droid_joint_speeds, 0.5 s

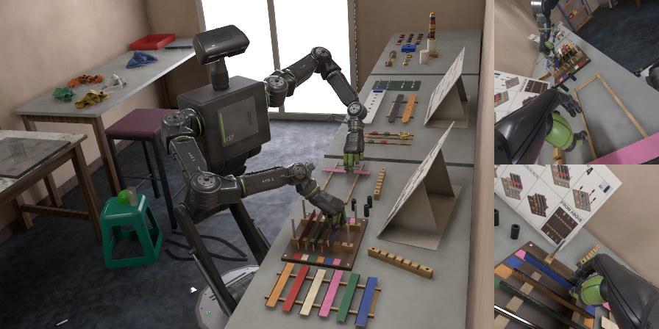R joints 73 19 -92 95 41 -59 57, 506 46 80, 3 2 -100, 86 50 4, 0, tips 15 40 125, 24 55 125, 7 54 126, -10 43 56, -22 41 51. L joints 64 107 -98 119 128 -35 -79, 264 387 72, 4 -3 -100, -54 84 -5, 35, tips 15 -22 124, 24 -72 126, 6 -72 125, -10 -40 66, -21 -39 59. Torso joints 417. Base. Camera 1526 -943 1051, -74 50 -45, 60 79 -13

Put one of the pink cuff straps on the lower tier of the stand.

[0.00, 0.00, 0.00, 0.00, 0.00, 0.00, 0.00, 1.00, 0.000, 0.000, 0.000, 0.000, 0.000, 0.000, 0.000, 0.000, 0.000, 0.000, 0.000, 0.000, 0.000, 0.000, 0.000, 0.05, 0.07, -0.24, -0.27, 0.21, -0.18, -0.54, 0.64, 0.000, 0.000, 0.000, 0.000, 0.000, 0.000, 0.000, 0.000, 0.000, 0.000, 0.000, 0.000, 0.000, 0.000, 0.000, 0.000, 0.000, 0.000, 0.000]
